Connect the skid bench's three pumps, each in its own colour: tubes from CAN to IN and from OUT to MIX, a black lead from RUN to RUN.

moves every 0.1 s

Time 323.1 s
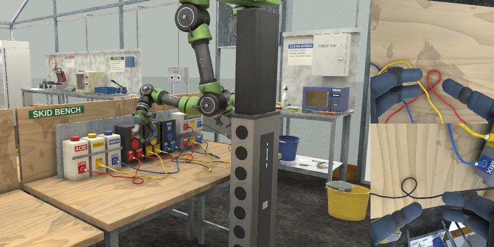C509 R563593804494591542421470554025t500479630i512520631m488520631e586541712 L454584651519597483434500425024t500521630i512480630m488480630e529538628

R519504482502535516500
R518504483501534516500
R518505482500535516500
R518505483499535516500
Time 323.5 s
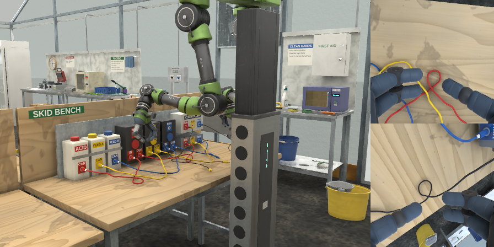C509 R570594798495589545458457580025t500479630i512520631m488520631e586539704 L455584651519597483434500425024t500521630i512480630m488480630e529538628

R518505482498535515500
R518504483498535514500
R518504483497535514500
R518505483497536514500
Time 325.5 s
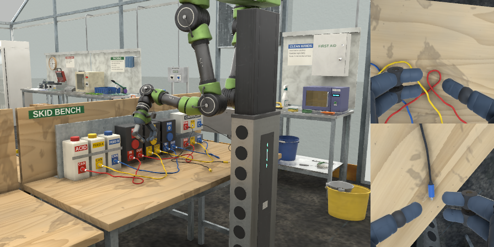C509 R605615764507600501600493500025t500479630i512520631m488520631e560537703 L455584651519597483434500425024t500521630i512480630m488480630e529538628

R504503497
hold
hold
hold
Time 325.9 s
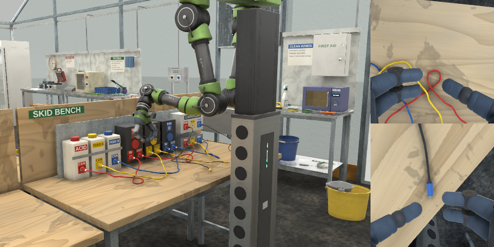C509 R606616764507600500600493501025t500479630i512520631m488520631e561537704 L454584651519597483434500425024t500521630i512480630m488480630e529538628

R500508500499501500500
R500518499
R500530499499503500500
R500535499499503500500
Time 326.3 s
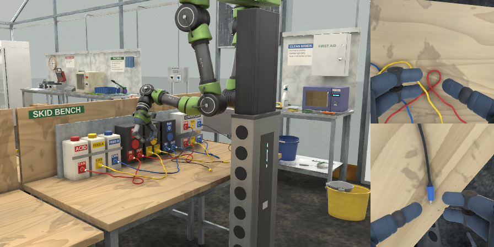C509 R606623764507600499600493498025t500479630i512520631m488520631e562538705 L455584651519597483434500425024t500521630i512480630m488480630e529538628

R500535500499503500500
R500530500
R500521500
R500514499
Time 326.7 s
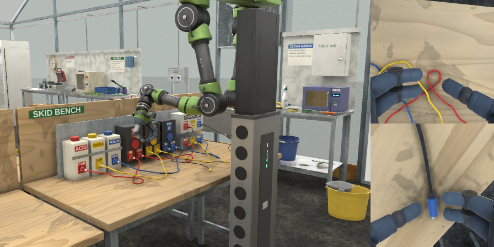C509 R605633764507600498600493497025t500479630i512520631m488520631e565539708 L455584651519597483434500425024t500521630i512480630m488480630e529538628

hold
hold
R500500500
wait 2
R500501500t500505500i500495500m500495500
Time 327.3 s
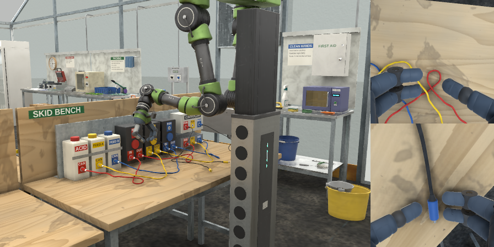C509 R605634764507600498600493497024t500479630i512520631m488520631e565539709 L455584651519597483434500425024t500521630i512480630m488480630e529538628

R500502500
R500505500t500505500i500495500m500495500
R501507500t500505500i500495500m500495500
R501506500t500505500i500495500m500495500
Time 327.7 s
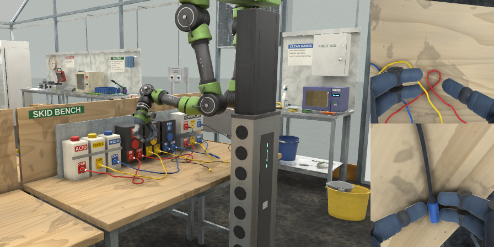C509 R605635764507600498600493497011t500486628i512514631m488514631e566539709 L454584651519597483434500425024t500521630i512480630m488480630e529538628

R501505500t500504501i500495500m500495500
Rt500498501i500495500m500500499
Rt500499501i500500499m500499499
Rt500504498i500496497m500494497
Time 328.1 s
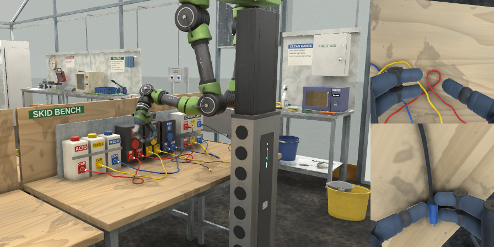C509 R605635764507600498600493497008t500487627i512511631m488513630e566539709 L454585650519597483434500425024t500521630i512480630m488480630e529538628

Rt500511494i500492495m500490495
Rt500515491i500488493m500487493
Rt500513492
hold
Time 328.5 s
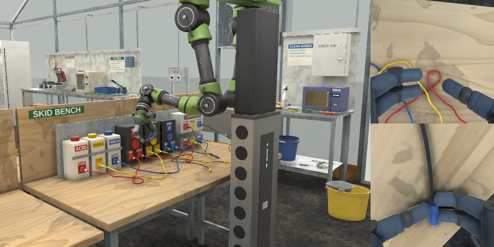C509 R605636764507600498600493497004t500490626i512510629m488512630e566539709 L454585651519597483434500425024t500521630i512480630m488480630e529538628

hold
hold
R500495500500500499500
R498486501501500499500
R490470507503500499500
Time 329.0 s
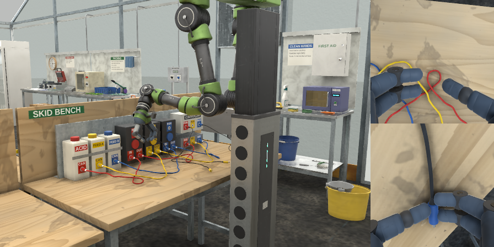C509 R605633764508600499600492497004t500490626i512510629m488512630e565539708 L455584651519597483434500425024t500521630i512480630m488480630e529538628

R481459514504498498500
R471458521505489498500
R465465525506479499500
R464475526506469499500
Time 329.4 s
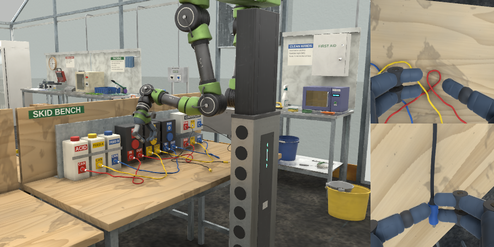C509 R595619772510599506599489512004t500490626i512510629m488512630e565537700 L454585651519597483434500425024t500521630i512480630m488480630e529538628

R466483526506464499500
R469489524505462498500
R471491522505462498500
R471493519505461498500
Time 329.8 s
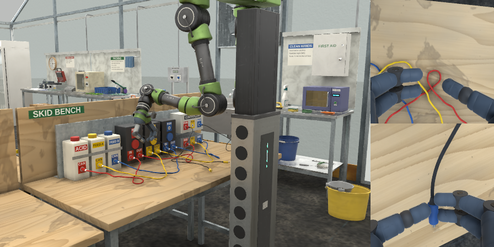C509 R583615781508598517583484554004t500490626i512510629m488512630e574538699 L455584651519597483434500425024t500521630i512480630m488480630e529538628

R471493516504461498500
R471494513504461497500
R472494511504462496500
R472495508504462496500
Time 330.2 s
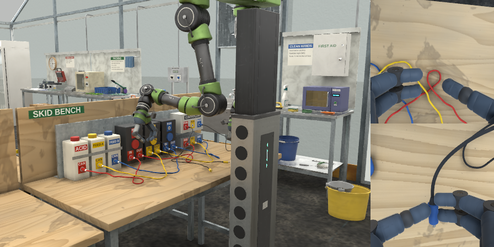C509 R573613786502597524548478585004t500490626i512510629m488512630e580539702 L454584651519597483434500425024t500521630i512480630m488480630e529538628

R472496506504462496500
R472496504504461496500
R472497501504461496500
R473497498503461496500
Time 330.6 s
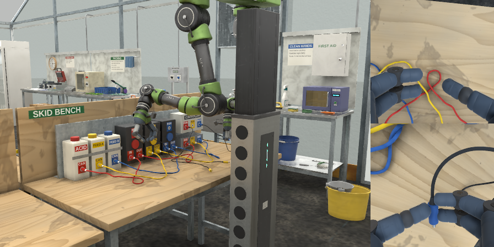C509 R562612787494596528502472596004t500490626i512510629m488512630e584539705 L455584651519597483434500425024t500521630i512480630m488480630e529538628

R473497496503462495500
R474498495503462494500
R473498493503462494500
R474499491502462494500
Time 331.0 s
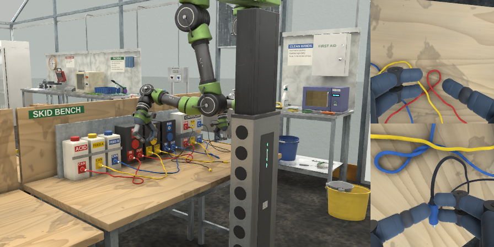C509 R553611785488595527456470585004t500490626i512510629m488512630e588540708 L454584651519597483434500425024t500521630i512480630m488480630e529538628

R474499489502462494500
R475499488502461494500
R475499488502461493500
R475498487502462493500
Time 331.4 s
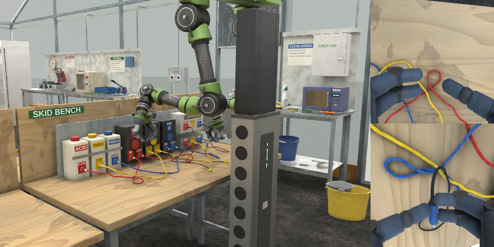C509 R543611781484596523420474554004t500490626i512510629m488512630e591540710 L454584651519597483434500425024t500521630i512480630m488480630e529538628

R474498487501462493500
R474497487501462493500
R473496488501462493500
R472494488501462493500
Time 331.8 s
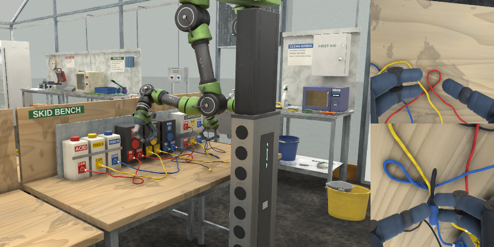C509 R534610777484597516402482510004t500490626i512510629m488512630e592540715 L454584651519597483434500425024t500521630i512480630m488480630e529538628

R471493487501462493500
R470491487501461493500
R469490488501461494500
R467487488500462493500
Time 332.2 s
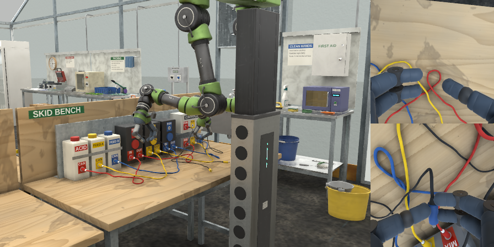C509 R523607772486598510407490464004t500490626i512510629m488512630e590541719 L454584651519597483434500425024t500521630i512480630m488480630e529538628

R466485488500462493500
R461480488499462493500
R458476489499464493500
R452473494498475493500
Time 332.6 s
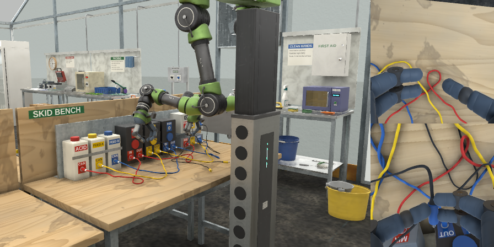C509 R509600768492600504432498427004t500490626i512510629m488512630e584541723 L454584651519597483434500425024t500521630i512480630m488480630e529538628

R449474499497486494500
R450480506497495495500
R456487511497499496500
R468493513498500497500
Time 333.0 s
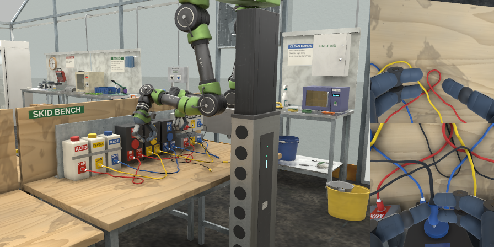C509 R491593770499600500438499422004t500490626i512510629m488512630e566540729 L454585651519597483434500425024t500521630i512480630m488480630e529538628

R479496512498500498500
R490499507
R497499503
hold
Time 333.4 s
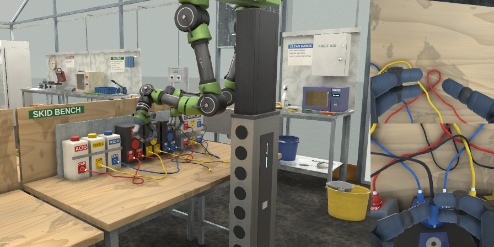C509 R487593773500600499438499422004t500490626i512510629m488512630e558539732 L454585651519597483434500425024t500521630i512480630m488480630e529538628

hold
R501500500
R501500500500500499500
hold
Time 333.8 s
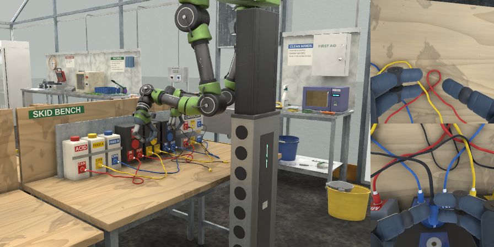C509 R487593773501600499438499422004t500490626i512510629m488512630e558539732 L454585651519597483434500425024t500521630i512480630m488480630e529538628

R498499502
R494499507500501499500
R490499511
R487500513500501499500
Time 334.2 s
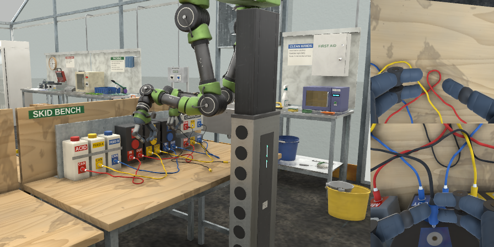C509 R485593776502600499437500422004t500490626i512510629m488512630e555538733 L454584651519597483434500425024t500521630i512480630m488480630e529538628

R487500512
R489499510
R493499506
R497499503
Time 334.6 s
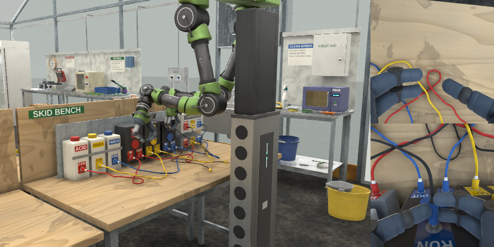C509 R481593779503600499437500422004t500491626i512510630m488512630e550536736 L454585651519597483434500425024t500521630i512480630m488480630e529538628

hold
hold
hold
R496499504
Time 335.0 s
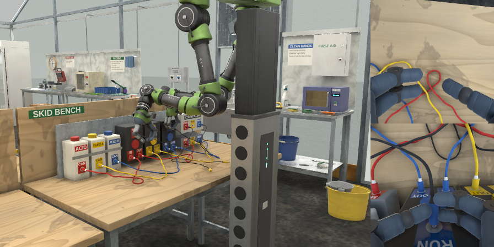C509 R481593779502600499437500422003t500491626i512510630m488512630e550536736 L454585651519597483434500425024t500521630i512480630m488480630e529538628

R492498507
R490498509
R489498510
R488498511
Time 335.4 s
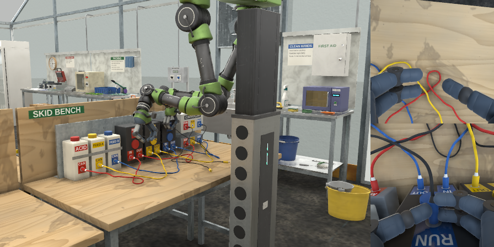C509 R480593780503600498437501422003t500491625i512510630m488512630e547535737 L455584650519597483434500425024t500521630i512480630m488480630e529538628

R489499510
hold
hold
hold
hold
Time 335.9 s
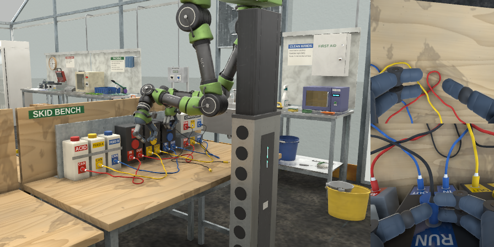C509 R480593780503600498437501422003t500491625i512511630m488512630e547534737 L455584650519597483434500425024t500521630i512480630m488480630e529538628

R496499504
R502500499
R503500498
hold
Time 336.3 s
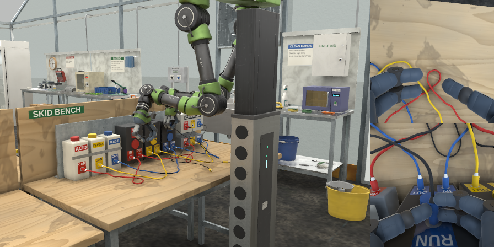C509 R480593780502600499437500422003t500491625i512510630m488512630e548535736 L454585651519597483434500425024t500521630i512480630m488480630e529538628

R502500499
hold
hold
hold
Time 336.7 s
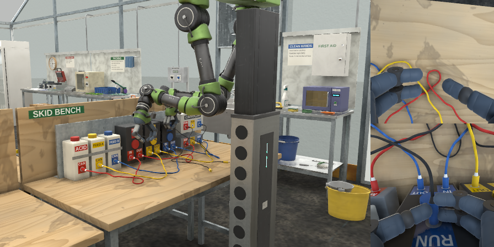C509 R480593780502600499437500422003t500491625i512510630m488512630e549535736 L454585651519597483434500425024t500521630i512480630m488480630e529538628

hold
Rm500487493
Rt500505497i500494496m500492495
Rt500496502i500503499m500501498
Rt500489504i500509501m500507500
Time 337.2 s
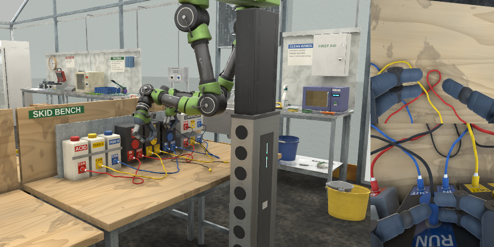C509 R480593780502600499437500422006t500489626i512512629m488513630e549535736 L454585651519597483434500425024t500521630i512480630m488480630e529538628

Rt500488504i500510501m500508500
Rt500488504m500508501
Rt500495501m500503500
Rt500499500i500501500
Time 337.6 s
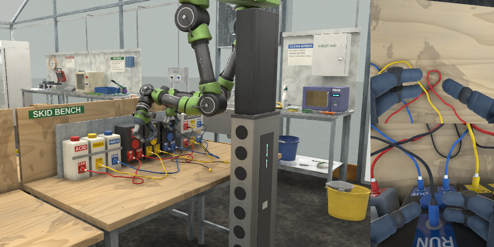C509 R480593780502600499437500422026t500478629i512520631m488521630e549535736 L454585651519597483434500425024t500521630i512480630m488480630e529538628

Rm500499500
Rt500501500
R502498499
R507492495502500504500
R514486489505501509500
R526481481507506516500
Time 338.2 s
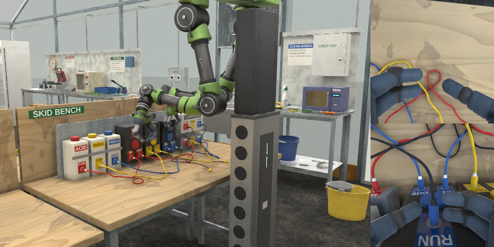C509 R482591778498600501437500422025t500479630i512520631m488520631e553537734 L454585651519597483434500425024t500521630i512480630m488480630e529538628

R535480475508512521500
R540486473505520522500
R540494474501527521500
R536502478496531518500
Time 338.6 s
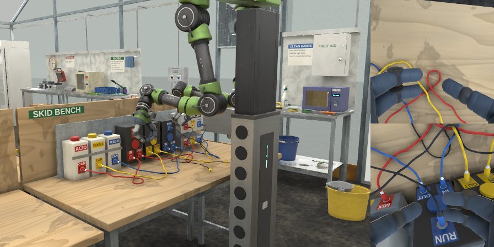C509 R494586770474596511424487437025t500479630i512520631m488520631e576541726 L455584650519597483434500425024t500521630i512480630m488480630e529538628

R533506480493532517500
R531508482490532515500
R530508483489532514500
R529508484488533512500
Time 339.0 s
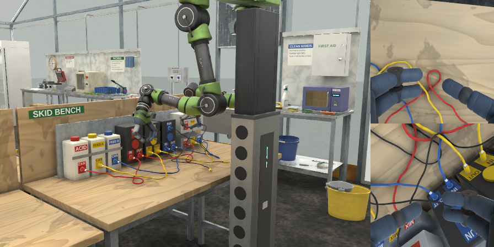C509 R505588763461591515410466473025t500479630i512520631m488520631e591541720 L454585651519597483434500425024t500521630i512480630m488480630e529538628

R529508485488533511500
R528508486487534510500
R527508487487534509500
R527509488487534507500
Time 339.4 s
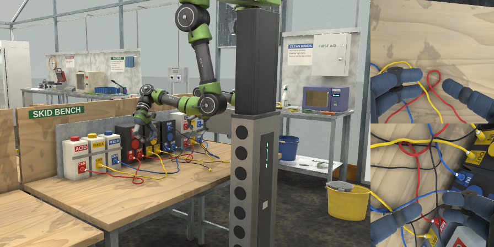C509 R514591758456588519413453517025t500479630i512520631m488520631e602539714 L455584651519597483434500425024t500521630i512480630m488480630e529538628

R527509489487534505500
R527509490487534503500
R526509491488535502500
R527510491489535502500
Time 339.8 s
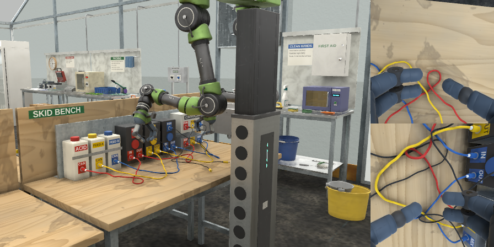C509 R524594755461589523432455558025t500479630i512520631m488520631e608536708 L455584651519597483434500425024t500521630i512480630m488480630e529538628

R527511491490535501500
R528511491490536500500
R527512491491536499500
R528513490491536497500
